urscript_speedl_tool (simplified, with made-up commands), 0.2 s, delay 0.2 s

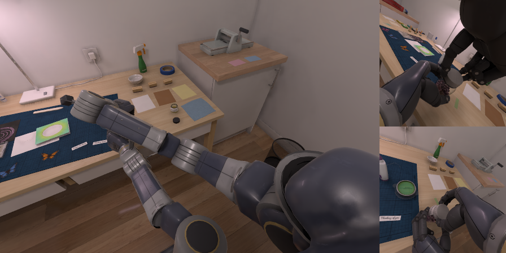R -276 436 449, -15 98 15, 19 -12 97, 38, tips 11 20 124, 24 70 125, 7 75 125, -10 43 56, -22 42 51. L -282 486 451, -2 32 95, 99 14 -3, 48, tips 9 -12 124, 25 -74 126, 7 -76 126, -10 -42 56, -22 -42 51. Camera 566, 0 72 69, 100 0 0

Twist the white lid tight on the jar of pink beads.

right: speedl(in_tool([0.000, 0.000, 0.000, -0.05, -0.01, 0.10]), a=5)
right: rq_move(196)
right: set_thumb([0.008, -0.003, -0.001])
right: set_index([0.000, 0.000, 0.000])
right: set_middle([0.000, 0.000, 0.000])
right: set_ring([0.000, 0.000, 0.000])
right: set_little([0.000, 0.000, 0.000])
left: speedl(in_tool([0.000, 0.000, 0.000, 0.00, 0.00, 0.00]), a=5)
left: rq_move(167)
left: set_thumb([-0.001, -0.006, 0.000])
left: set_index([0.000, 0.006, 0.001])
left: set_middle([0.000, 0.008, 0.000])
left: set_ring([0.000, 0.000, 0.000])
left: set_little([-0.003, -0.004, -0.009])
